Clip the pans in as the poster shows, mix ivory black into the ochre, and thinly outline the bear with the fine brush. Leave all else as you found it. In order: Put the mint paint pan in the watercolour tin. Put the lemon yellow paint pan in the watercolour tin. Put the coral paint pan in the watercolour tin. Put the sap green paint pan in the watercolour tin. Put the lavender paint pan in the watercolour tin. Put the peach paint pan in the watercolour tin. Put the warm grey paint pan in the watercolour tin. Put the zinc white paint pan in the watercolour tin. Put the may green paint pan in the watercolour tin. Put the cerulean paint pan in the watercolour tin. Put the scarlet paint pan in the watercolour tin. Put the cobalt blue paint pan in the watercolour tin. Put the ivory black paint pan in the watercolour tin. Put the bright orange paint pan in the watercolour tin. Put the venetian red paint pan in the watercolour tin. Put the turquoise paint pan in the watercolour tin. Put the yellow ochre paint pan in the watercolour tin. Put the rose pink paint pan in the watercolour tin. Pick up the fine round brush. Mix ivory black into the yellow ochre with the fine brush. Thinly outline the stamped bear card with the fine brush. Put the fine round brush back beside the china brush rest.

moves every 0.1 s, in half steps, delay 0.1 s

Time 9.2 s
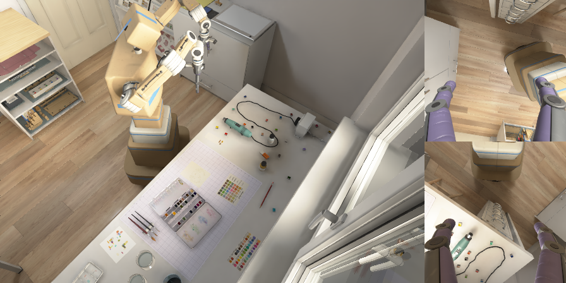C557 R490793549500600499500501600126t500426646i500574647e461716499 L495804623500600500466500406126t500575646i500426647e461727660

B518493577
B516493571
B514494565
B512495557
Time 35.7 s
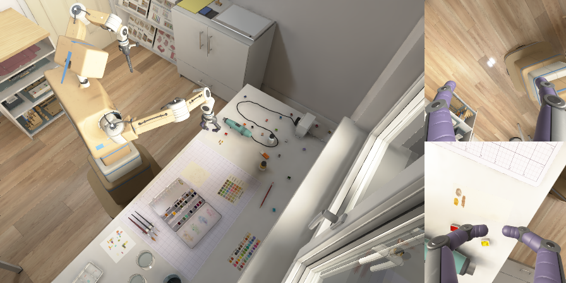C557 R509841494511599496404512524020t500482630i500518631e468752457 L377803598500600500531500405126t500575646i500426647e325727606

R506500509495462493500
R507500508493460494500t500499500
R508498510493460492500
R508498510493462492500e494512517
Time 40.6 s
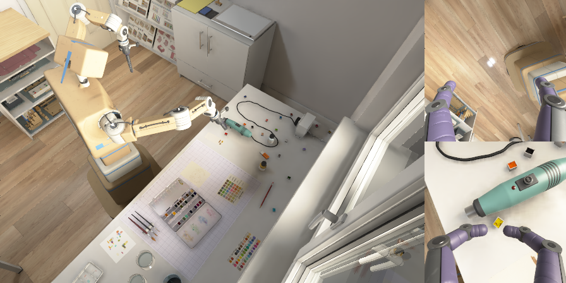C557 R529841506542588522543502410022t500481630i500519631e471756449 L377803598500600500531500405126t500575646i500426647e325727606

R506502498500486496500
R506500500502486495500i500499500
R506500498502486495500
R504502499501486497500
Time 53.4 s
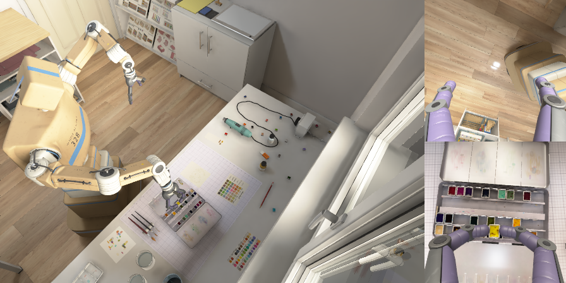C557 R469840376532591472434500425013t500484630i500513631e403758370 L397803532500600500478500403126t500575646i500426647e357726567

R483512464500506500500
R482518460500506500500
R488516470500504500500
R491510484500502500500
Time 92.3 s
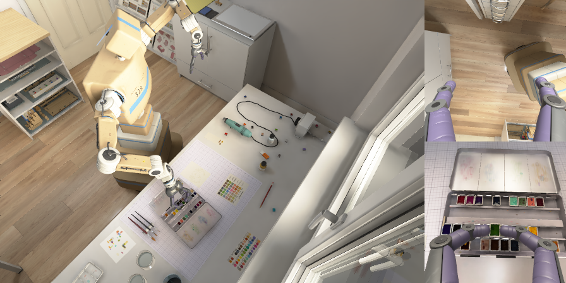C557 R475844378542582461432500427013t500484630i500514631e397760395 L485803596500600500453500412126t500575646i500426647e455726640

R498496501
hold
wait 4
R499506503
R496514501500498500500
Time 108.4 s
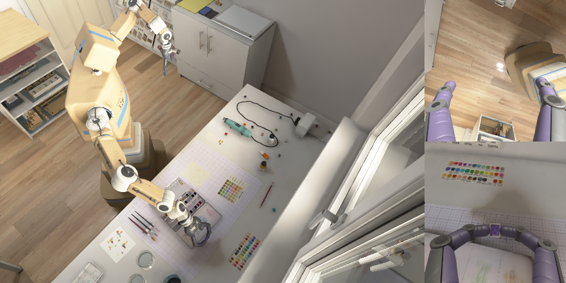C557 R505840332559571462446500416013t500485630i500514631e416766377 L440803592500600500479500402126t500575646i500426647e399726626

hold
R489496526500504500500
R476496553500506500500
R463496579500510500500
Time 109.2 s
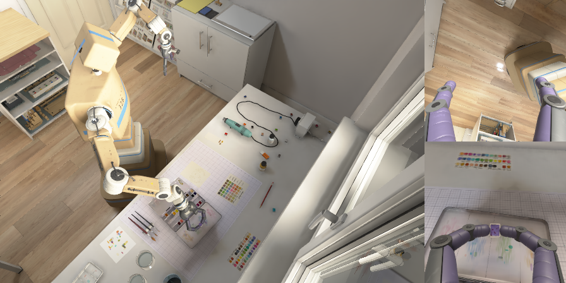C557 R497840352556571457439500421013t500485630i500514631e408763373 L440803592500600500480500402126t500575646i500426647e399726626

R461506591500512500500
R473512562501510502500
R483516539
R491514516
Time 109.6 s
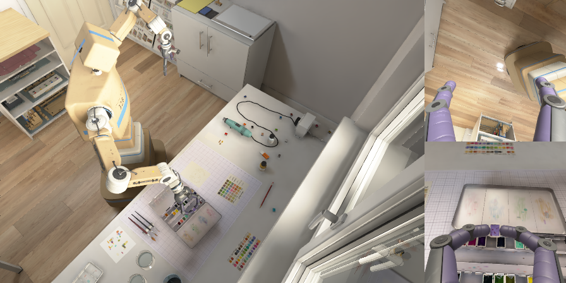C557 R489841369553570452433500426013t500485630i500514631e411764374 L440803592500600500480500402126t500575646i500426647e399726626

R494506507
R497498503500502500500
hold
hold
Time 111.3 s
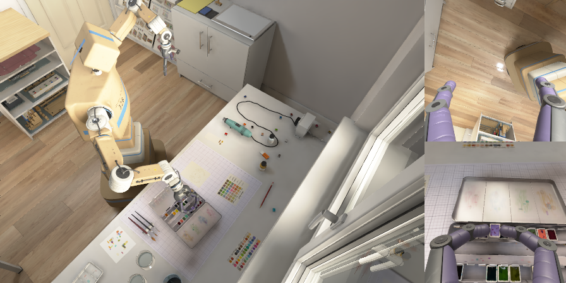C557 R488844371552571452432500427013t500485630i500514631e413764375 L440803592500600500480500402126t500575646i500426647e399726626

R499514503
R499508503
R498502501
hold
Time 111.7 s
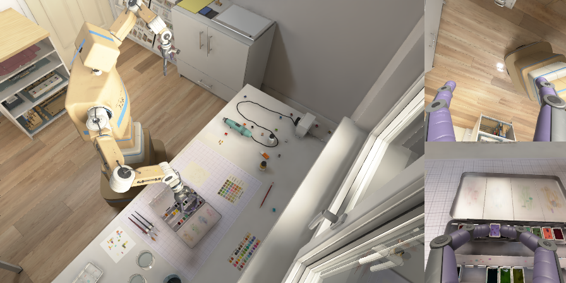C557 R488847371552571452432500427013t500485630i500514631e414765376 L440803592500600500480500402126t500575646i500426647e399726626

hold
Ri500499500
Rt500501500i500499500
Rt500498500i500502500
Rt500497500i500503500
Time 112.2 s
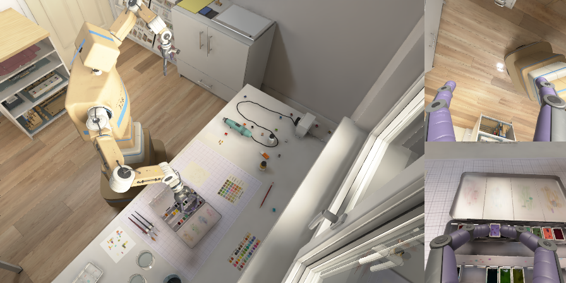C557 R488847371552571452432500427013t500485630i500514631e413765376 L440803592500600500480500402126t500575646i500426647e399726626

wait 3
Rt500499500i500501500
hold
Ri500501500
hold
hold
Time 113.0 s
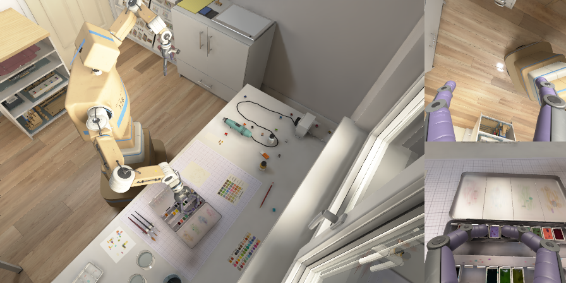C557 R488847371552571452432500427019t500482630i500517630e413765376 L440803592500600500480500402126t500575646i500426647e399726626

R498494501t500501500i500499500
R498490501t500503499i500495498
R499490503t500504499i500494498
Rt500504499i500495498
Rt500503501i500498501
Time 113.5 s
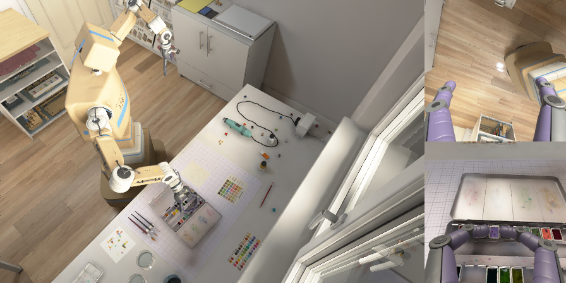C557 R488846371552571452432500427011t500485629i500513629e413765375 L440803592500600500480500402126t500575646i500426647e399726626

Rt500503501
Rt500499501i500500501
Rt500502499i500495498
Rt500501500i500499500
Rt500503499i500497499
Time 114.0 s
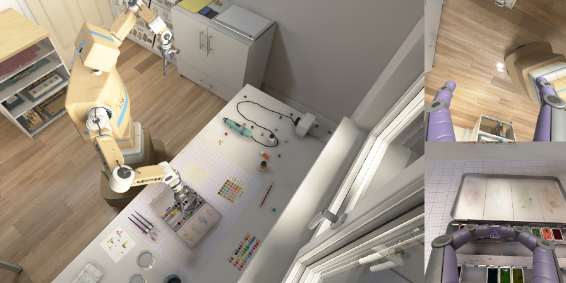C557 R488846371552571452432500427007t500487630i500511629e413765376 L440803592500600500480500402126t500575646i500426647e399726626

Rt500504501i500497502
Rt500504501
Rt500504501i500497501
Rt500504500i500497500
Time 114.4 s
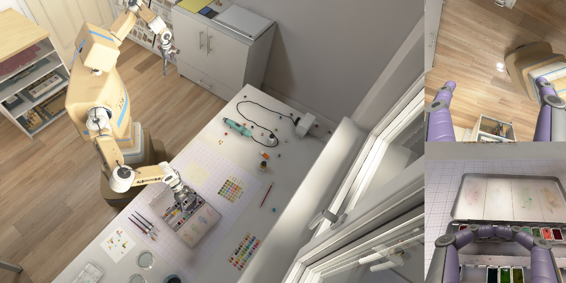C557 R488846371552571452432500427000t500491630i500507630e413765376 L440803592500600500480500402126t500575646i500426647e399726626

R498500501t500501499i500497498
R496504501t500501499i500496498e509498505
R497506503e510498503
R499504503t500502499i500495498e509500505
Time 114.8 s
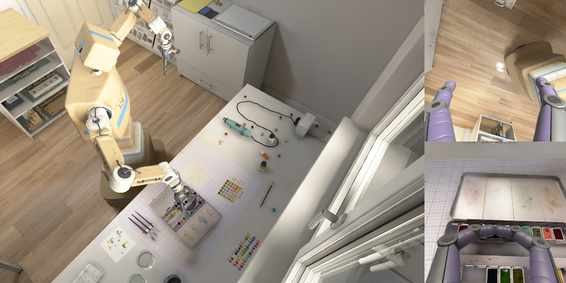C557 R488847371552571452432500427000t500493630i500506631e414765376 L440803592500600500480500402126t500575646i500426647e399726626

R498504501t500503498i500493496
hold
hold
R496502501i500494497
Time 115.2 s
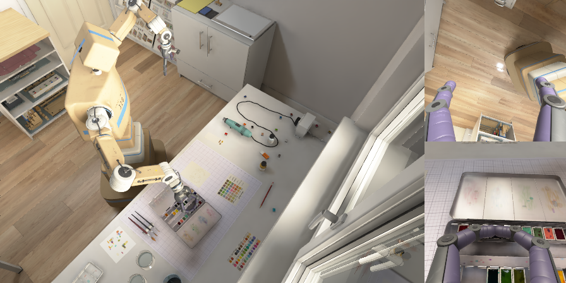C557 R488847371552571452432500427000t500493629i500505630e414765376 L440803592500600500480500402126t500575646i500426647e399726626

R496500501
R496486501
R496470501
R498448501t500501499i500497498
R498438501t500497500i500503500
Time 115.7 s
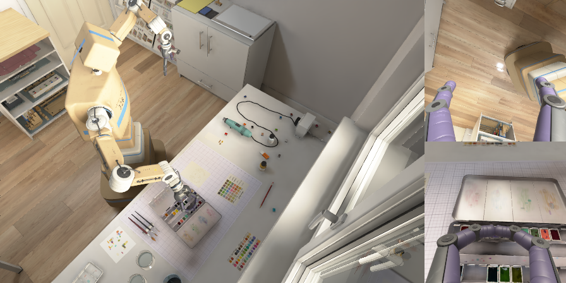C557 R488844371552571452432500426000t500493629i500505630e413764376 L440803592500600500480500402126t500575646i500426647e399726626

R498434501t500492501i500508501
R498438501t500494501
R499446503t500494501i500508501
R499458503i500505500
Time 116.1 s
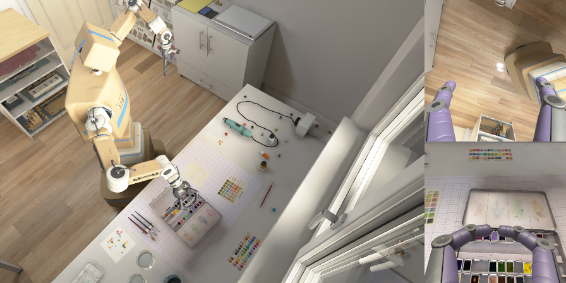C557 R488832371552571452432500426009t500486630i500512631e411761374 L440803592500600500480500402126t500575646i500426647e399726626

R498474501
hold
R498494501
hold
hold
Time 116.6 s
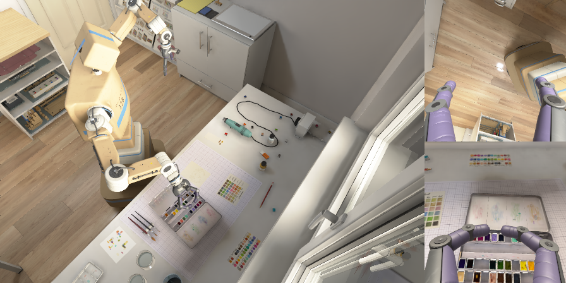C557 R488827371552571452432500427015t500484630i500516631e410759374 L440803592500600500480500402126t500575646i500426647e399726626

B502501501
B507503502
B513506505
B518508507
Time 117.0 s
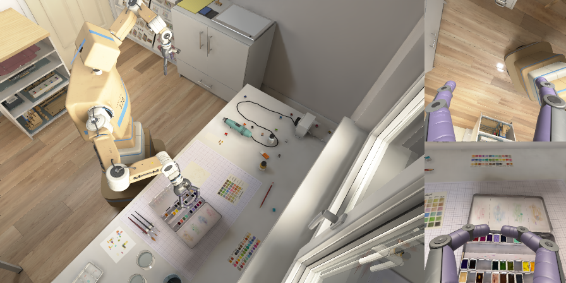C557 R490827372552571452432500426015t500484630i500516631e412759375 L441803593500600500480500402126t500575646i500426647e400726627

B523510509
B528512510
B533514512
B537516514
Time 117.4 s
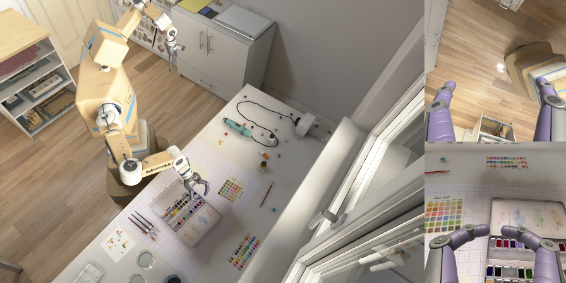C557 R505827384554571454435500424015t500484630i500516631e428759384 L450803603500600500483500401126t500575646i500426647e408726635

B540518515
B543520516
B547521518
B549522519
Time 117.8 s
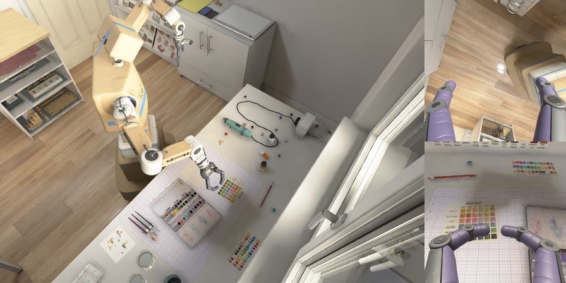C557 R524827398555571456438500422015t500484630i500516631e444759394 L460803615500600500487500401126t500575646i500426647e415726644

B551522519
B550522518
B552523519
B551523519
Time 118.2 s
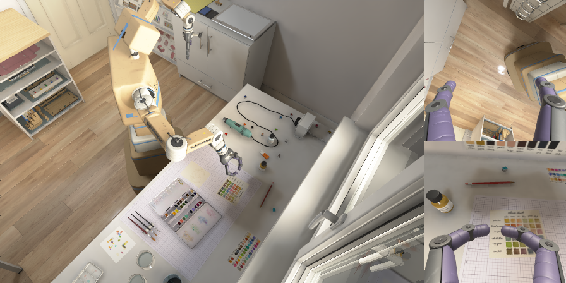C557 R549828419557571459442500419015t500484630i500516631e468759410 L473803633500600500492500400126t500575646i500426647e426726659

B551523519
B548522518
B547521518
B544519517
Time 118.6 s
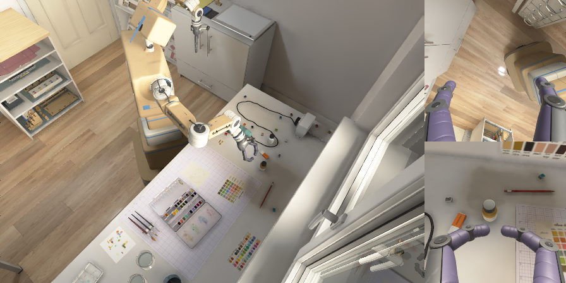C557 R572827442560571462446500416015t500484630i500516631e492759429 L485803651500600500498500400126t500575646i500426647e437726675

B542518516
B537517514
B534515513
B529513511
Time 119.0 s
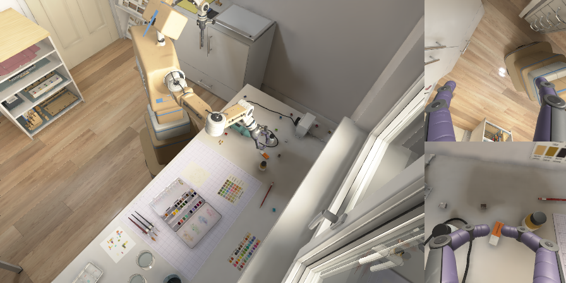C557 R590827461561571465450500413015t500484630i500516631e511759445 L493803666500600500502500400126t500575646i500426647e445726688

B524511509
B519508507
B514506505
B508504503
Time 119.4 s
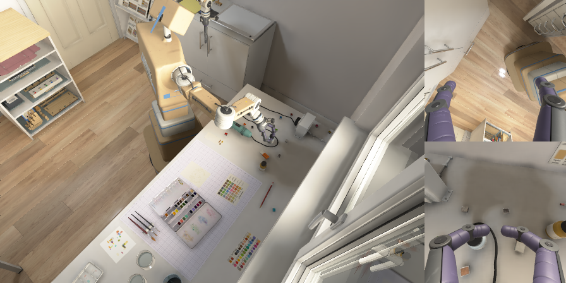C557 R600827473562571466452500412015t500484630i500516631e524759456 L498803675500600500505500400126t500575646i500426647e450726697

hold
hold
hold
hold
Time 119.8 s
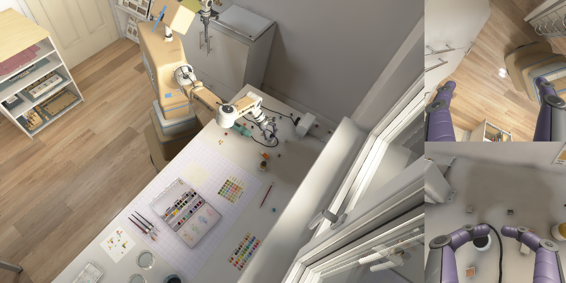C557 R600827474562571467453500412015t500484630i500516631e525759457 L499803676500600500505500400126t500575646i500426647e450726698

hold
hold
hold
R494498507510508503500t500499500
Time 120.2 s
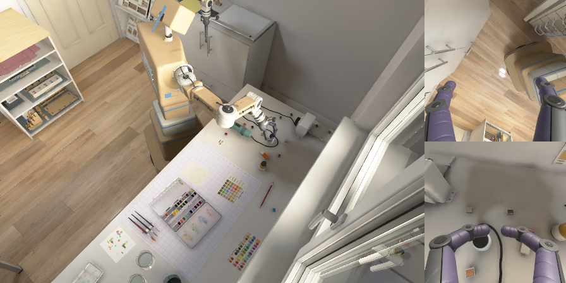C557 R601827474562571467453500412015t500484630i500516631e525759457 L499803676500600500505500400126t500575646i500426647e451726698

R491500514519516503500i500501500
R488500520526522505500
R487500520526524507500t500499500
R486500523527526509500i500501500
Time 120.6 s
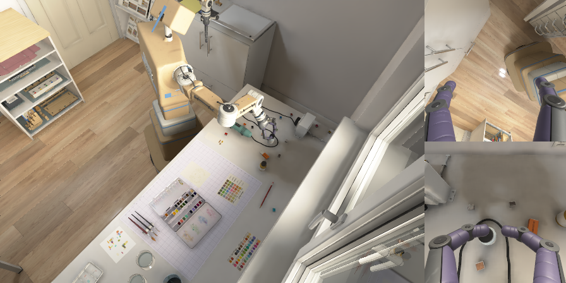C557 R599828476557577470443510419017t500483630i500517631e526759458 L499803676500600500505500400126t500575646i500426647e451726698

R486502523527528509500t500499500
R487502522527528509500
R485502521526528511500t500499500i500501500
R487502522524530512500e517486521 Le502500499
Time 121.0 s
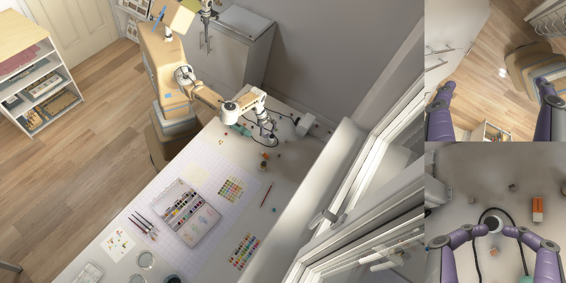C557 R596830481546585475427520434018t500482630i500517631e528758461 L499803676500600500505500400126t500575646i500426647e451726698

R487502522523530510500t500499500i500501500e518476523
R487502522522530511500e514478520
R486502519522530511500t500499500i500501500e514482520
R487504520520532512500e515482522
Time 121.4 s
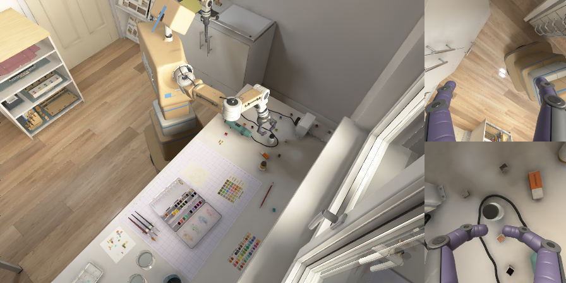C557 R594831486534592481414523455020t500481630i500518631e531754464 L499803676500600500505500400126t500575646i500426647e451726698

R487506520520532512500t500499500i500501500e515486522
R488508520519532514500
R490510517519532514500t500499500i500501500
R488514518517532515500
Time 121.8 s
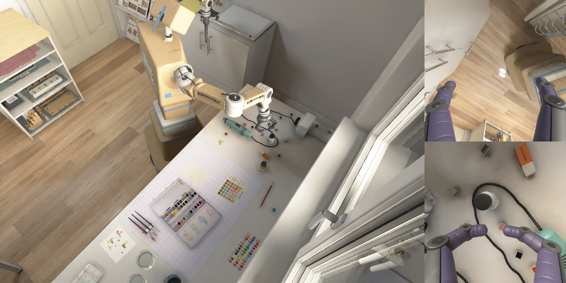C557 R591833490523597488404520479022t500480630i500519631e534752468 L499803676500600500505500400126t500575646i500426647e451726698

R489518515514532514500t500499500i500501500e520502529
R491522514514532514500e519498531
R492524512512532514500t500499500i500501500e519506527
R492526507512530514500
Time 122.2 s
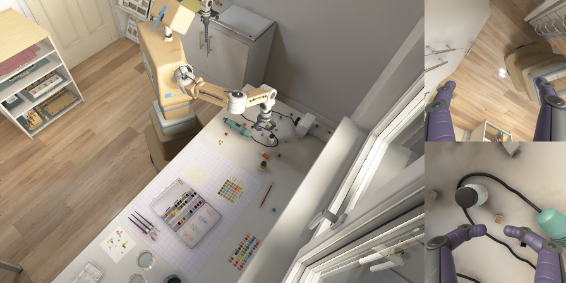C557 R589839493509599495401509506024t500479630i500520631e538753473 L499804676500600500505500400126t500575646i500426647e451727698

R496526506509526512500
R496530501506520510500
R499522503505514507500
R496512501503508503500
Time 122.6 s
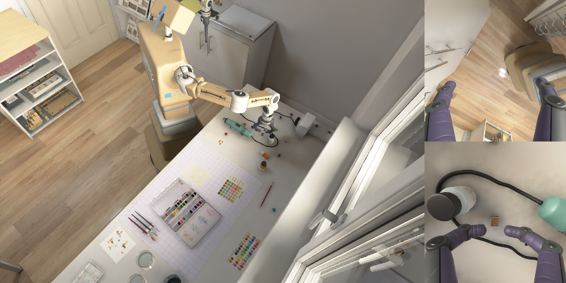C557 R589845494501600499402501522025t500479630i500521631e541756478 L499803676500600500505500400126t500575646i500426647e451726698

hold
hold
R498496501500500500500
hold
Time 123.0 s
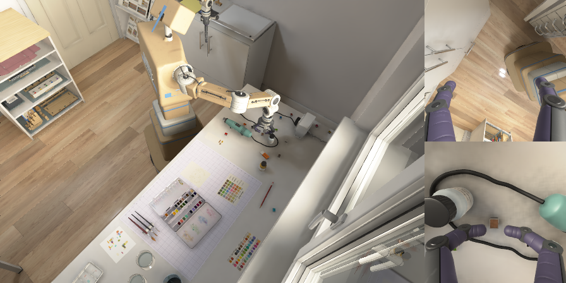C557 R589846494500600500403500523025t500479630i500521631e541757478 L499803676500600500505500400126t500575646i500426647e451726698

hold
R497510499500498500500
R499522498500496500500
R499526498
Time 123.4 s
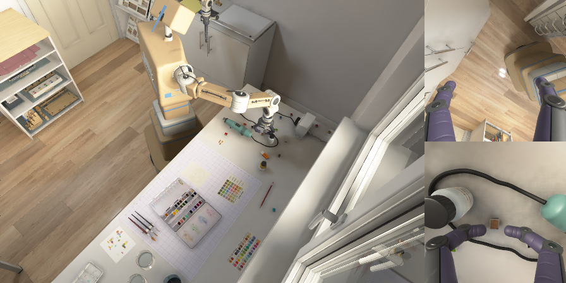C557 R589848494500600500403500523025t500479630i500521631e541757478 L499803676500600500505500400126t500575646i500426647e451726698

R498518501
R496508501
hold
hold
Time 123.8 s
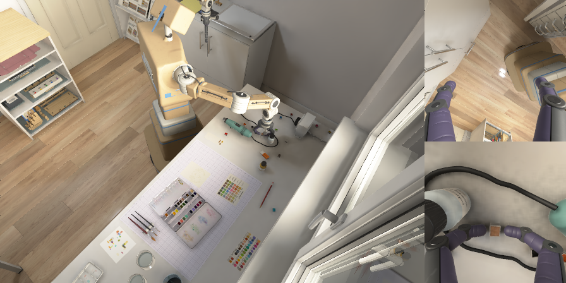C557 R589851494500600500402500522025t500479630i500521631e541760479 L499803676500600500505500400126t500575646i500426647e451726698

Rt500505500i500495500
hold
Rt500505500i500495500
Rt500503500i500494500
Rt500502500i500495500
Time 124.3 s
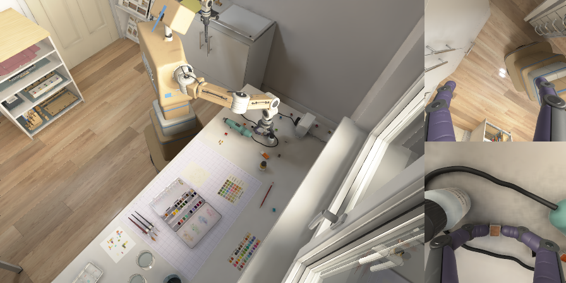C557 R589851494500600500402500522016t500484630i500516631e541760479 L499803676500600500505500400126t500575646i500426647e451726698

Rt500499500i500497500
Rt500499499i500498498
Ri500499498
Rt500502499i500497499
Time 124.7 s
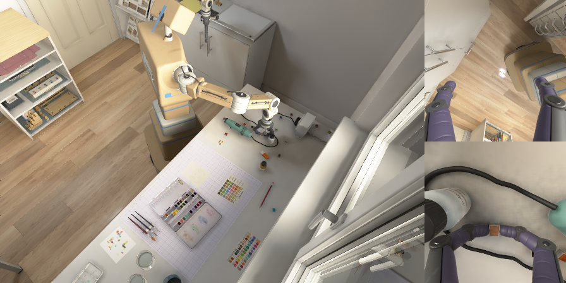C557 R589851494500600500402500522013t500483630i500513631e541760479 L499803676500600500505500400126t500575646i500426647e451726698

hold
Ri500498500
Ri500498499
hold
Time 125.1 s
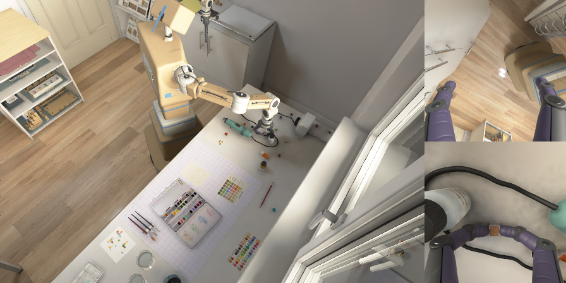C557 R589851494500600500402500522012t500484630i500513631e541760479 L499803676500600500505500400126t500575646i500426647e451726698

R498494501
R498482501
R498468501
R496456500
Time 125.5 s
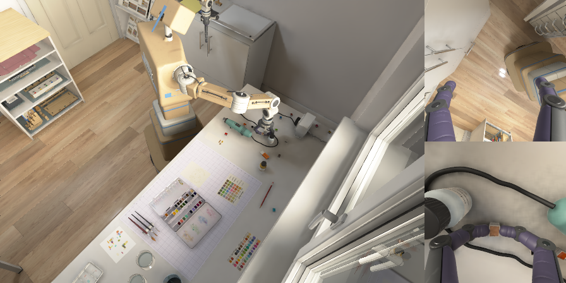C557 R589849494500600500402500522012t500484630i500513631e541759479 L499803676500600500505500400126t500575646i500426647e451726698

R496446500
R496434501
R496426501e499458507
R496434501e498454512
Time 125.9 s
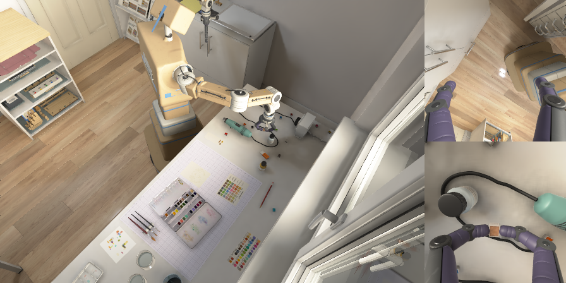C557 R589838494500600500402500522012t500484630i500513631e540754477 L499803676500600500505500400126t500575646i500426647e451726698

R496450501e501466514
R498470501e503484512
R498486501
hold
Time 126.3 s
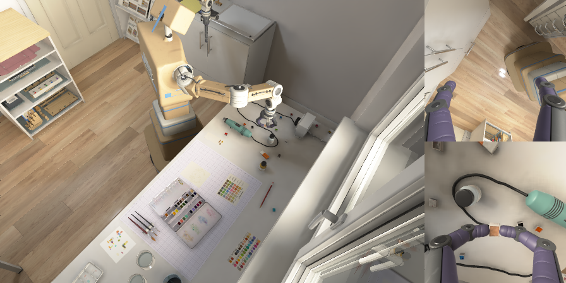C557 R589830494500600500402500522012t500484630i500513631e539747478 L499803676500600500505500400126t500575646i500426647e450726698

hold
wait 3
R497498503
hold
hold
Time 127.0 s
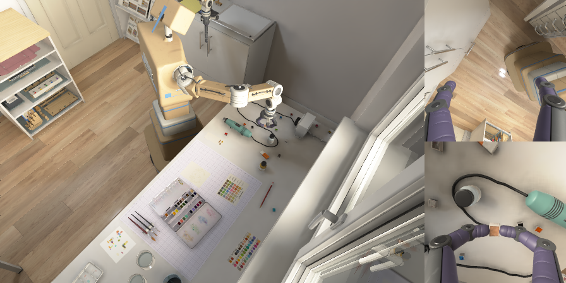C557 R589830494500600500402500522012t500484630i500513631e539747478 L499803676500600500505500400126t500575646i500426647e450726698

hold
B498499497
B491497487
B481494473
B471490458
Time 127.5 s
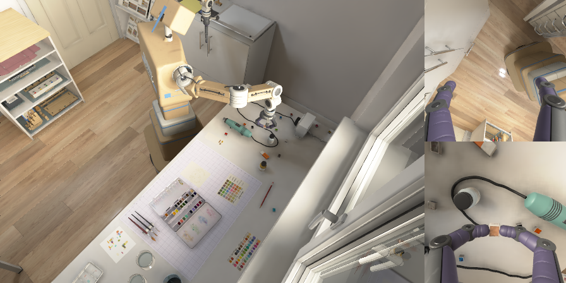C557 R587830491500600500403500523012t500484630i500513631e537747476 L500804675500600500503500400126t500575646i500426647e451726697

B462488446
R497498497 B453486434
B449485428
B445483422
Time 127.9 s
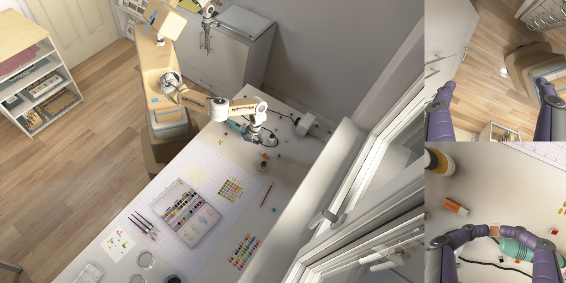C557 R562830461500600500407500537012t500484630i500513631e510747453 L501803655500600500489500401126t500575646i500426647e457726685

B446484424
B447484425
B451485430
B458487440
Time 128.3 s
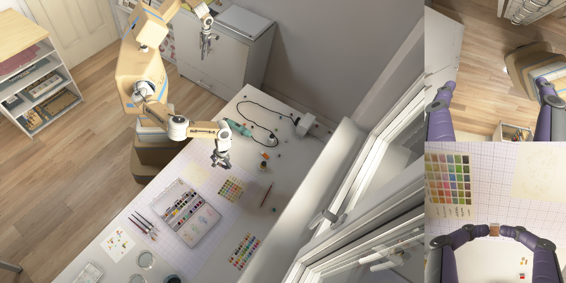C557 R516830423500600500417500556012t500484630i500513631e464747427 L499803626500600500467500405126t500575646i500426647e462726665

B465489451
B475492464
B486495479
hold
